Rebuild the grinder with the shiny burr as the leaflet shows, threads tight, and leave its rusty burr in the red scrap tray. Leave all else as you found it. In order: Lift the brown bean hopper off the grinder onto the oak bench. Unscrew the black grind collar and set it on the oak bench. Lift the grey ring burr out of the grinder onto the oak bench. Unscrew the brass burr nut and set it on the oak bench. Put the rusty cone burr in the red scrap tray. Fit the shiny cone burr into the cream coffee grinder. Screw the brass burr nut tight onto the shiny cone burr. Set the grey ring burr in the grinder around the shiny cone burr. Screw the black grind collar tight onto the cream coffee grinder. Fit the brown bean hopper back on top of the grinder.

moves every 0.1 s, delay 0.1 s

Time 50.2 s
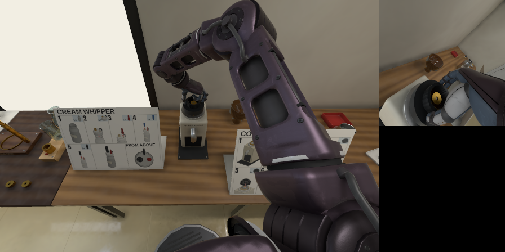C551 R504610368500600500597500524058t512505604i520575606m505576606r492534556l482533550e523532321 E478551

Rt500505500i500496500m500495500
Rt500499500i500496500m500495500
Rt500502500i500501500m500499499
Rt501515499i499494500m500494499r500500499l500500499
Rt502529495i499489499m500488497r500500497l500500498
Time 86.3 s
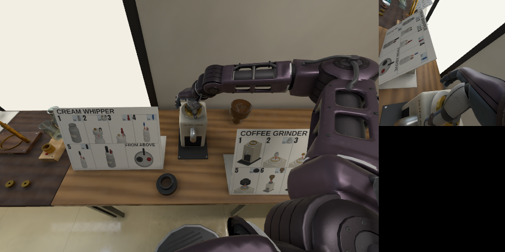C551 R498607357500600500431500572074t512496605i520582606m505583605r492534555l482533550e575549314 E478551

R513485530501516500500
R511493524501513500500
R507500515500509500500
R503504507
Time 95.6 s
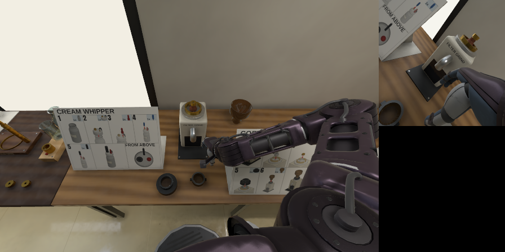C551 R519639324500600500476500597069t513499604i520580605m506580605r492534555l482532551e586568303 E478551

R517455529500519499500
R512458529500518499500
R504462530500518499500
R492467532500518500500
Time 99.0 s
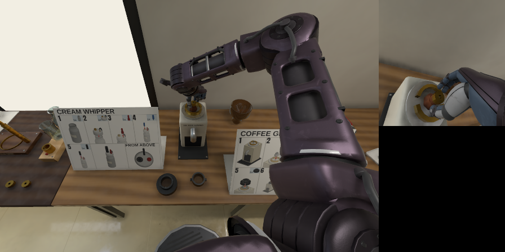C551 R504613368500600500554500584029t513518604i520560606m505560605r492534555l482533550e546536322 E478551

Rt500503500i500494500m500495500
Rt500503500i500494500m500495500
Rt500503500i500494500m500495500
Rt500503500i500499499m500495500
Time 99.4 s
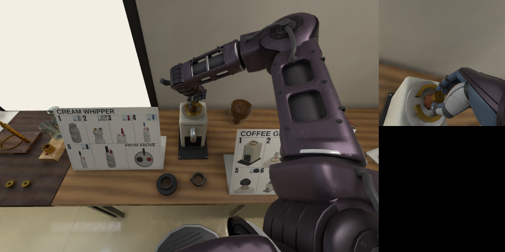C551 R504613368500600500554500584020t513522604i520554606m505554605r492534555l482533550e545536322 E478551

Rt500504500m500495500
Ri500495499m500498499
Rt501511497i499491498m500496497r500500498l500500498
Rt501517494i498488497m499492496
Rr500500497l501500498
R499499499500489500500i498488496l501500498e507496498
R499499498500469500500t502516495r500500498e528502495
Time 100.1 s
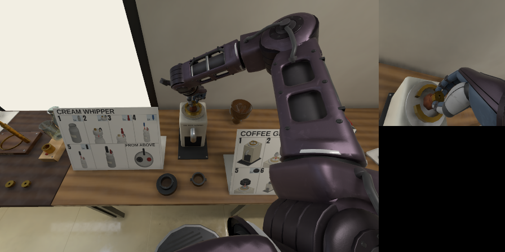C551 R504613368500600500553500585016t512524604i520553606m505552605r492534553l482533548e546536322 E478551

R499499498500452500500r500500498l500500498e548518492
R500499498500445500500e555524488
R500499498500444500500t502518494i498488496m500491497r500500498l500500498e548522486
R500499498501446500500t501521492i497486495m500491496r500500498
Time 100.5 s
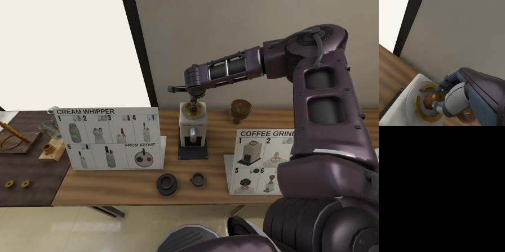C551 R503613368500600499502501600015t513524604i521552605m504552605r492533551l482533546e560541319 E478551

R500499498500449500500t501523491i497485494m500489495r500500498l500501498
R500499498500455500500r500501498
R500499499500461501500e509507496
R500499499500463501500i497485495l500501499
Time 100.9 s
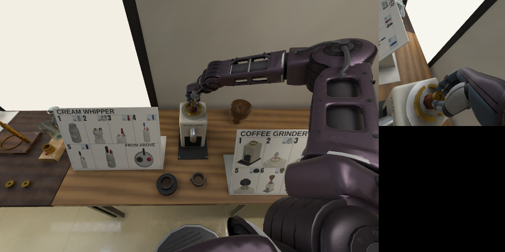C551 R504613367501600500432501574014t514525604i521552605m504552605r492534548l482534544e571544315 E478551

R500499499500462500500
R500499499501460500500
R500499499501456500500i496485494r499501499
R500499499500450500500
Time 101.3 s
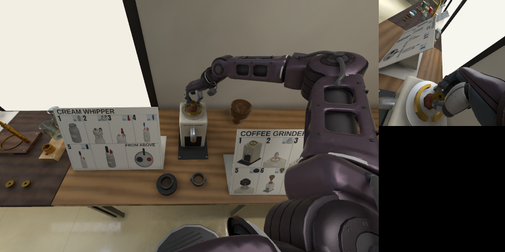C551 R504613368501600500407501537014t514525604i521552606m504552605r492534548l482535543e571551316 E478551

R500499499500447500500
R500499499500449500500t500522492r500501500e455511515
R499499499500457500500e452501514
R499499499500474500500
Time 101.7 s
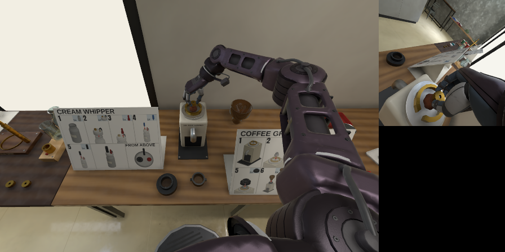C551 R504613368500600500405500470014t514525604i520552606m504552605r491535547l482535543e558558321 E478551

R500499499501489499500
hold
R500499499
Rt499520493i498486495m501490496
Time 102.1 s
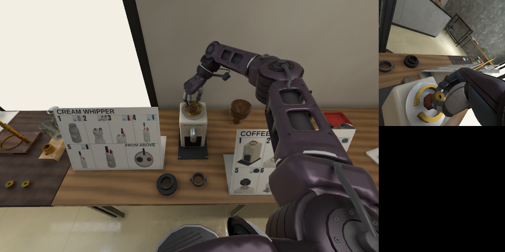C551 R504613368499600500414500449014t514525604i520552606m504552605r491536547l482535543e550557324 E478551

R500499499500501500500t499509497i499494498m501496498
R500499499500502500500t500499500i500501500m500501500
R500499499500507500500t500498500i499503500m499502500
R500499499500514500500t500496500i499504500m499504500
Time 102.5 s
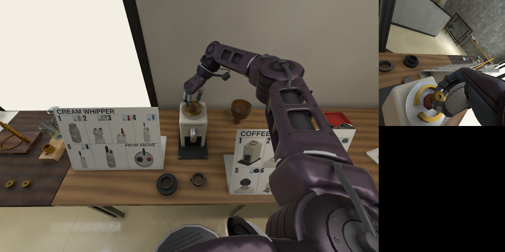C551 R504613368500600500413500450016t514524604i521553606m504553605r491536547l482535543e550557323 E478551

R499499499500530499500t500492500i500509499m500508500r500499502l500499502e532491491
R500499499500546499500i499509499m501508500r500499503l500499503
R500499498500553500500t499497500i499505499m502505500l501498503
R500499497501551501500i499501500r500499505l501499504e531477486
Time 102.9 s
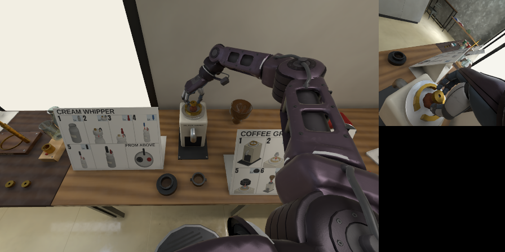C551 R504613368501600500400501495033t513516604i520563605m504561605r492535550l482534545e565553318 E478551

R498499498501546501500i500499500
R497498498500540501500r500500504l500500503
R498499498500535501500r500500502
R499499498500533501500e495477498
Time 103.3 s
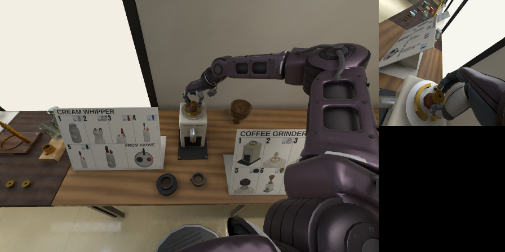C551 R504613368501600500415501553032t513517604i520562605m505562605r492534554l482533549e569541316 E478551

R499499498499534500500r500500501e499494499
R499499499500538500500e503513501
R500499501501542500500e502521503
R500499501501548501500
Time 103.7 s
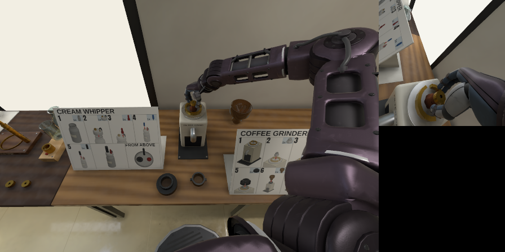C551 R504613367501600499450501586032t513517604i520562605m505562605r492534555l482533550e569543316 E478551

R499499500501554501500e475506512
R498499500501558500500e460495515
R498499499500559500500e448485515
R498500499499560499500e438475511
